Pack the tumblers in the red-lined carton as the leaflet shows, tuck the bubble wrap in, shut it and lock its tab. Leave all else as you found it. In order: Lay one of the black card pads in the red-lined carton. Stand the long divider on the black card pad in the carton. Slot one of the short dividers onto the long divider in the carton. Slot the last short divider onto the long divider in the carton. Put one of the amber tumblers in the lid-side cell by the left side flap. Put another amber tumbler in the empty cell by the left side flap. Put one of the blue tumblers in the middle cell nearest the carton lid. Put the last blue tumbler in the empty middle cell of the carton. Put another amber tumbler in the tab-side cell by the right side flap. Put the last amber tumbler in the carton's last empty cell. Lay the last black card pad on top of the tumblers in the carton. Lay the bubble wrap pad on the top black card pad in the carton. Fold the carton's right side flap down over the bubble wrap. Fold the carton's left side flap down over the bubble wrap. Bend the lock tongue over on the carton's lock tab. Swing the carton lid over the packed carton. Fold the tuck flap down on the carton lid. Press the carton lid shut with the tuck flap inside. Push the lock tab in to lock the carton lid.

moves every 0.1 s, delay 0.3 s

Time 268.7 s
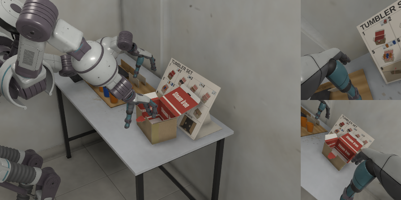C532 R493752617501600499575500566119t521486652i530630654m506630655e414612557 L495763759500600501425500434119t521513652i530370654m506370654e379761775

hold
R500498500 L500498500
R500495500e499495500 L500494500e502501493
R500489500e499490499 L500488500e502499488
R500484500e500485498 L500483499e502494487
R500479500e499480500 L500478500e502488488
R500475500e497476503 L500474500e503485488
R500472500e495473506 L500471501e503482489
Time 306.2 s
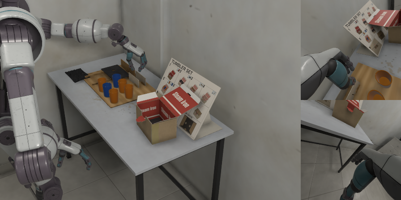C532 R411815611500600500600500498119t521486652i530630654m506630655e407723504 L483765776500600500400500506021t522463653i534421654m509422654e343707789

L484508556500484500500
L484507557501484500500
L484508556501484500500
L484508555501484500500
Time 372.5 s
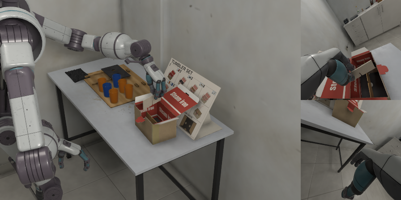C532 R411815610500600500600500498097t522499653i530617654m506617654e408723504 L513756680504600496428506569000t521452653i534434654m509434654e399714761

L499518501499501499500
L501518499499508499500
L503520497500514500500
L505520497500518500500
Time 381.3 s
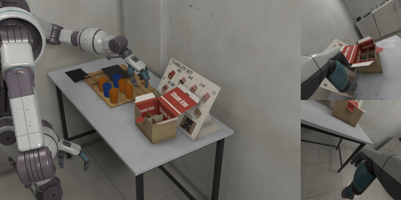C532 R411815610500600500600500498097t522499653i530617654m506617654e408723504 L490760715517598494415518550029t521476653i522409655m508446593e358713782

L471511541499481497500t500497500i500505500
L471511541499482497500t500497500
L472511541499482497500i500501500
L475515537499483498500t501494499i501505499m500500498e462501494
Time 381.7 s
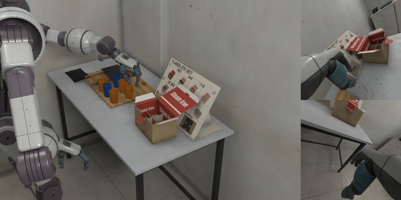C532 R411815610500600500600500498097t522499653i530617654m506617654e408723504 L479763731522597496406522526011t521465653i523421655m508446593e338713785

L478519532499485498500t500498500i500501500m500500499
L487520520500491499500t500497499i500503499
L494519509t499500500i500498500m500500501
L500512502501499500500
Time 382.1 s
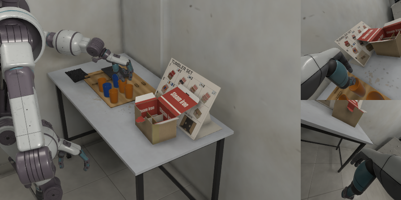C532 R411815610500600500600500498097t522499653i530617654m506617654e408723504 L468768748526596499404526502006t522462653i524424655m508446593e320713784

hold
hold
hold
hold
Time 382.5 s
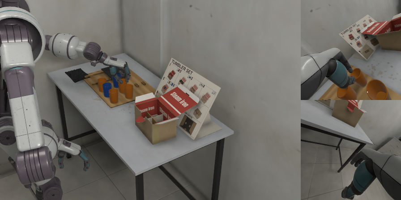C532 R411815610500600500600500498097t522499653i530617654m506617654e408723504 L465774753527596501404527494004t521460653i524425654m508446593e315715781

hold
hold
L500506499
L500512498
L499517498
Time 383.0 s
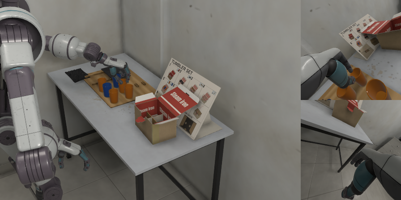C532 R411815610500600500600500498097t522499653i530617654m506617654e408723504 L465775753527596502404527494005t521460653i524424654m508446593e315716781

L500516499
L500515499
L500512499
L499507500
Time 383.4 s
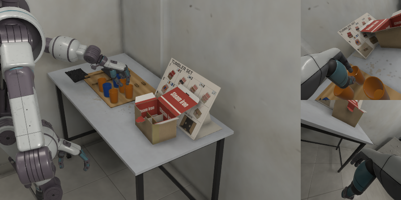C532 R411815610500600500600500498097t522499653i530617654m506617654e408723504 L465779753527596502404527494005t521460653i524424654m508446593e315718780

hold
hold
hold
Lt500499500
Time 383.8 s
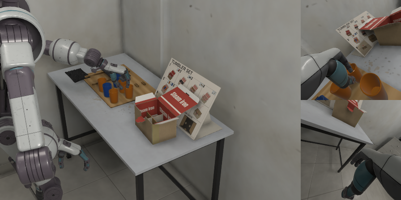C532 R411815610500600500600500498097t522499653i530617654m506617654e408723504 L464784752527596502404527494005t521460653i524424654m508446593e315720778

Lt500496500i500503500
hold
Lt500496500i500503500
Lt500497500i500503500
Lt500497500i500503500
Lt500497500i500504500
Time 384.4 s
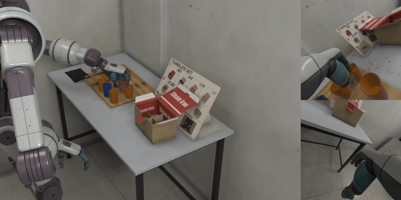C532 R411815610500600500600500498097t522499653i530617654m506617654e408723504 L464784753527596502404527494000t521457653i524426655m508446593e315720778

Lt500497500i500504500
Lt500497500i500504500
Lt500496500
Lt501497499i501504499m500500499
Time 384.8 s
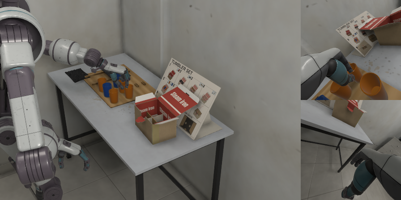C532 R411815610500600500600500498097t522499653i530617654m506617654e408723504 L464784753527596502404527494000t521453653i524430655m508446593e315720778

Lt501492497i502509497m500500496
Lt501488495i502513495
Lm500500496
Lt501487496i502513495m500500496
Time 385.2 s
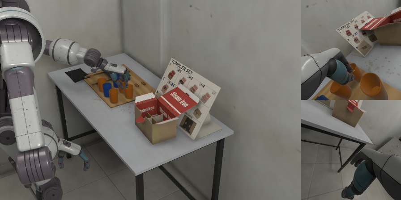C532 R411815610500600500600500498097t522499653i530617654m506617654e408723504 L464783753527596502404527494000t522452653i525432655m508446592e315720778

Lm500500496
Lm500500496
Lm500500496
L501495500
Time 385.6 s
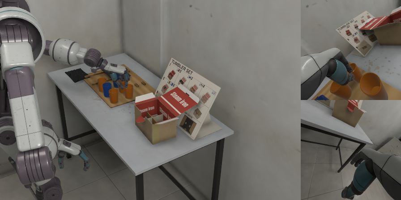C532 R411815610500600500600500498097t522499653i530617654m506617654e408723504 L464784753527596502404527494000t521451653i525433655m508445586e315720778

L501486500m500500496
L502473498500499500500
L503463493500498500500
L508459484500496500500m500499499
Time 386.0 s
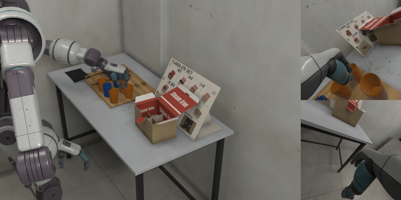C532 R411815610500600500600500498097t522499653i530617654m506617654e408723504 L465783753527596502404527494000t521451653i525433655m509445582e315720778

L515461474500493500500e519517491
L521466464500490500500e531532479
L526472456500488500500e541542467
L528474451500486500500e550546459
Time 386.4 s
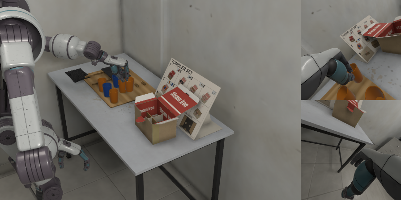C532 R411815610500600500600500498097t522499653i530617654m506617654e408723504 L467768749527596503404528490000t521451653i525433655m509445579e316718779

L529476449501486500500e556543454
L529476449501486500500e560539451
L529475450501486500500e563532448
L529476450501486501500e565526447
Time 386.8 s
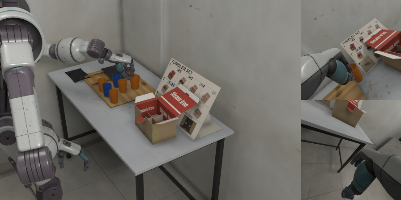C532 R411815610500600500600500498097t522499653i530617654m506617654e408723504 L477757731527596507407527474000t521451653i525433655m509444579e331733768

L529477449501486501500e566519445
L529477449501486501500e566513445
L529476449501486500500e564506444
L529482449501487500500e559502444
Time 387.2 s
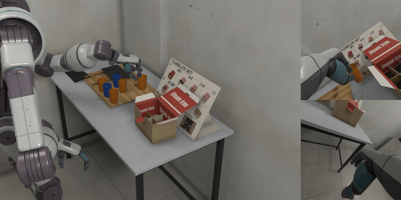C532 R411815610500600500600500498097t522499653i530617654m506617654e408723504 L488748712525596512414527457000t521451653i525433655m509444579e354746748

L529491449501487500500e552498445
L525510457501488501500e536500453
L518526469501492500500e516502466
L509536483501496500500e499506481
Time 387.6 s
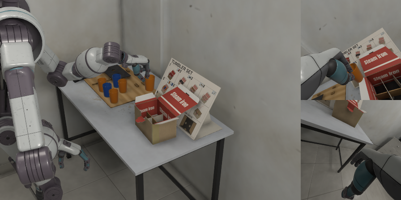C532 R411815610500600500600500498097t522499653i530617654m506617654e408723504 L499740692522596516423527442000t521451653i525433655m509444579e379749726

L503530493t503487496e492506492
L501518498500499499500e493503498
L500508500
hold
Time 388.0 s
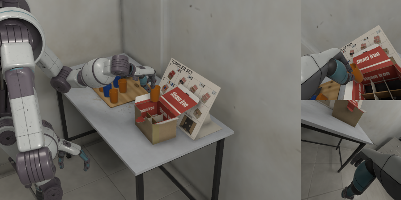C532 R411815610500600500600500498097t522499653i530617654m506617654e408723504 L505750681519596520430527435000t521451653i525433655m509444579e387750711

hold
hold
hold
hold
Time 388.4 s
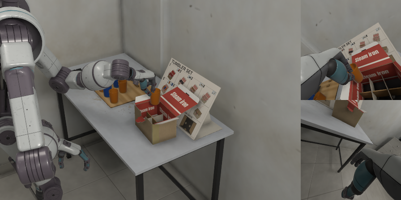C532 R411815610500600500600500498097t522499653i530617654m506617654e408723504 L505753681520596520430528434000t522451653i525433655m509444579e385751711

hold
L500509500
L500518501500501499500
L499530502500501498500
L500535503e484506505
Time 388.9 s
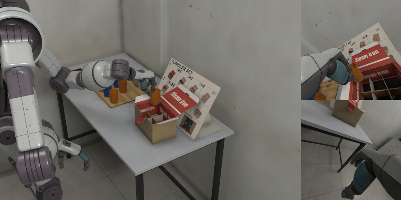C532 R411815610500600500600500498097t522499653i530617654m506617654e408723504 L505753681520596520430528434000t522451653i525433655m509444579e385751711

L500539502e485506504
L500539501e487505501
L499537499e488505499
L499533500e490504499
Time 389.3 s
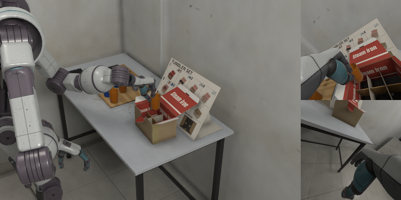C532 R411815610500600500600500498097t522499653i530617654m506617654e408723504 L505764682521596520430529435000t522451653i525433655m509444579e380753712

L499526500e492503500
L500517500500500499500
L500507500
hold
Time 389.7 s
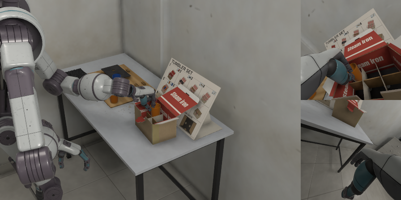C532 R411815610500600500600500498097t522499653i530617654m506617654e408723504 L505779682521596520430529435000t522451653i525433655m509444579e376755712

hold
hold
hold
L500500500
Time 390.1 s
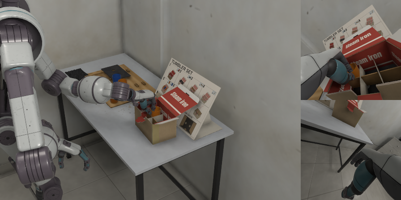C532 R411815610500600500600500498097t522499653i530617654m506617654e408723504 L505783682522596520430530435000t521450653i525432655m509444579e375755711

hold
hold
hold
L500500500
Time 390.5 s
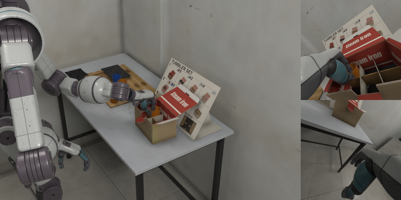C532 R411815610500600500600500498097t522499653i530617654m506617654e408723504 L505783682522596519430529435000t521450653i525432655m509444579e374755711

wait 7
Lt503491496i502511496
Lt501496499i501504499
Lt500500501i500499500
Lt500501500
hold
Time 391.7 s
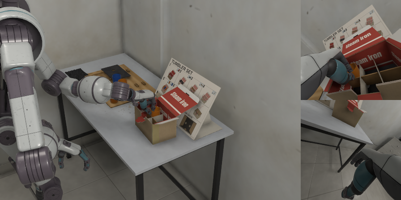C532 R411815610500600500600500498097t522499653i530617654m506617654e408723504 L505783682522596520430529435000t521450653i525432655m509444579e375755711

Lt500502499i500500499
Lt500503500i499498499
Lt500508500i499495499m500500502
Lt500509501i499494500m500499505
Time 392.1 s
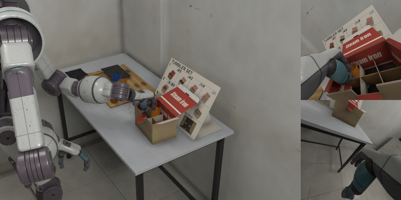C532 R411815610500600500600500498097t522499653i530617654m506617654e408723504 L505783682522596520430529435000t521451653i525430655m509444579e375755711

Lt501509501i500497501m500501505
Lt501508502m500501509
L501501500t500503501i500501500m500500505
L501501501t500499500m500499504
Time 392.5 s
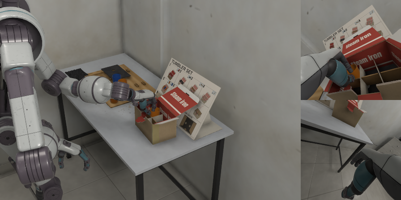C532 R411815610500600500600500498097t522499653i530617654m506617654e408723504 L505782682522596520430530435000t521455652i524425654m509444581e375755711

L501499501t500497500m500500503
L500496501m500500502
L500491500t500497499m500500502
L500490500t500498499m500500502
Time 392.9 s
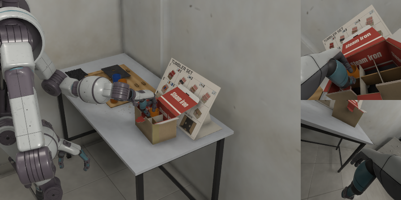C532 R411815610500600500600500498097t522499653i530617654m506617654e408723504 L505783682522596520430529435006t522462654i524425655m509445589e375755711

L500493500
L500497500m500501501
hold
hold
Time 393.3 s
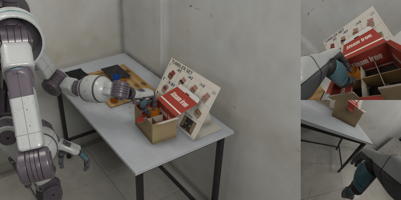C532 R411815610500600500600500498097t522499653i530617654m506617654e408723504 L505780682522596520430530435003t522459653i524425655m509445592e375755711

hold
L500492500t500502500i500499500
L500482500
L500470500e509496503
L500465500e511495504
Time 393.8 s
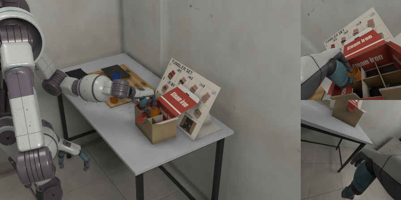C532 R411815610500600500600500498097t522499653i530617654m506617654e408723504 L505779682522596520430529435003t522459653i524425655m509446593e375755711

L498461502500501501500e512494505
L496460506e510495506
L490463514499503503500e503495514
L482470522498505504500e494496523
